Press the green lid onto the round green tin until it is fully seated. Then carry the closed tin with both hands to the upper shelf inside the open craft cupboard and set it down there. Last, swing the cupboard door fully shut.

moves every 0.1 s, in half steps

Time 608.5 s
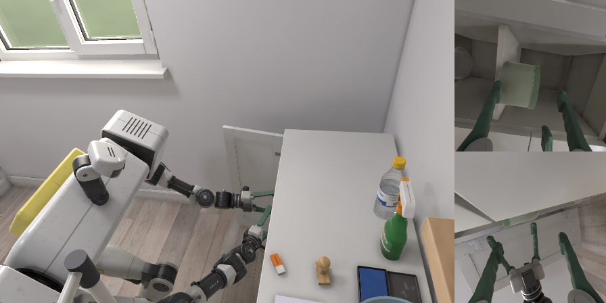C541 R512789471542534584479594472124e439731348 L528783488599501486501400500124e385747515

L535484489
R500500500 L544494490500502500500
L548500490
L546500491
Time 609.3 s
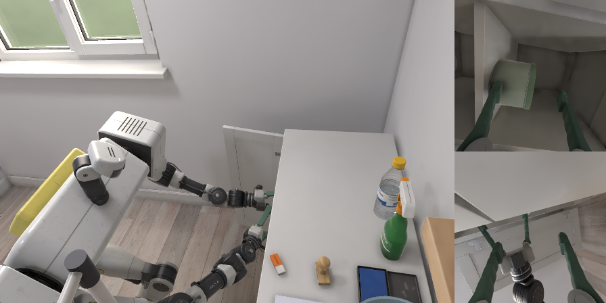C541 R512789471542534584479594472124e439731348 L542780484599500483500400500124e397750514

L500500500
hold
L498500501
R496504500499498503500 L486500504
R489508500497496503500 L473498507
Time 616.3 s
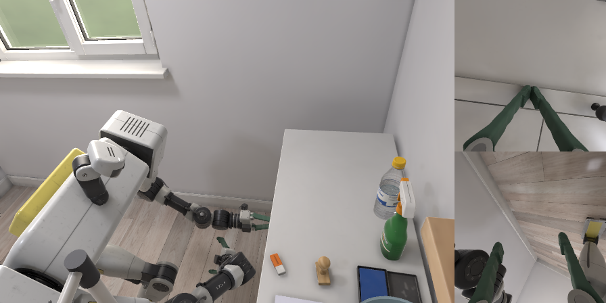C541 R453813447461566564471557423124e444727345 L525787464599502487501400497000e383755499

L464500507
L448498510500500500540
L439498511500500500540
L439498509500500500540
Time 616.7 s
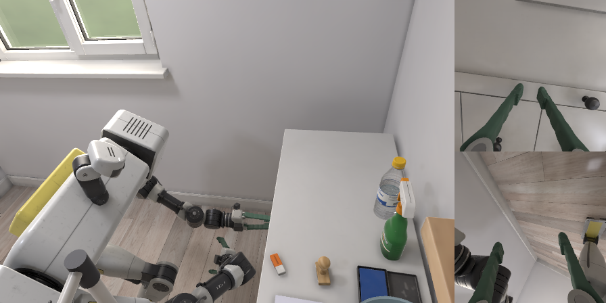C541 R453813447461566564471557423124e444727345 L515787466599502487502400497039e374752502

L439500511500500500540
L443500509499500498540
L457500507499500498540
L472500506500500500540
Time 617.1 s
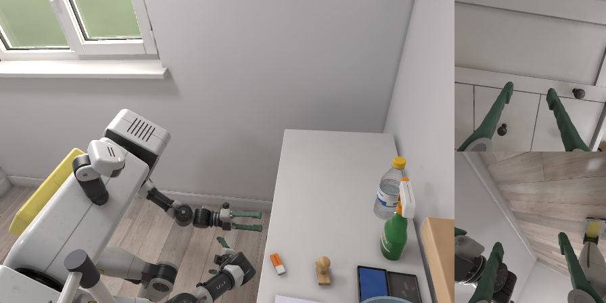C541 R453813447461566564471557423124e444727345 L504787468599502487502400497085e365747504

L486500504500500500539
hold
hold
hold
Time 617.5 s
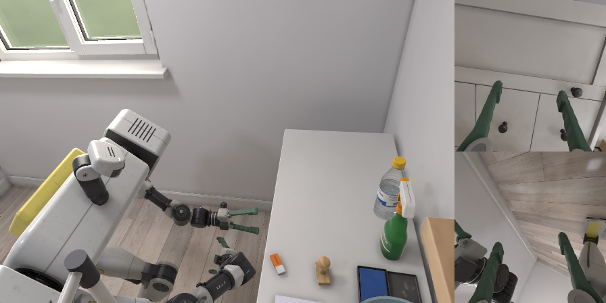C541 R453813447461566564471557423124e444727345 L502787468599502487502400497124e364746504

hold
hold
hold
hold
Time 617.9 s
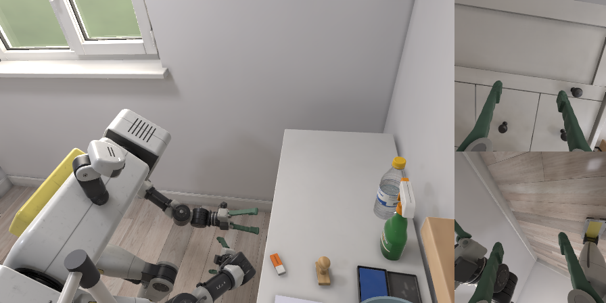C541 R453813447461566564471557423124e444727345 L502787468599502487502400497124e364746504

hold
hold
hold
hold
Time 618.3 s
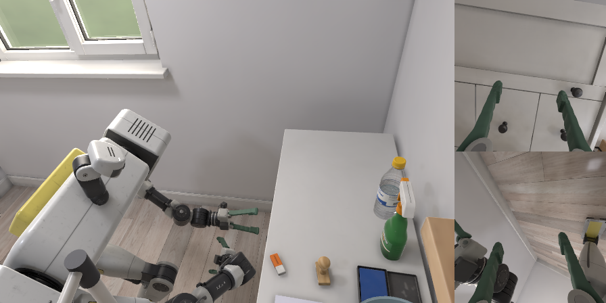C541 R453813447461566564471557423124e444727345 L502787468599502487502400497124e364746504

done
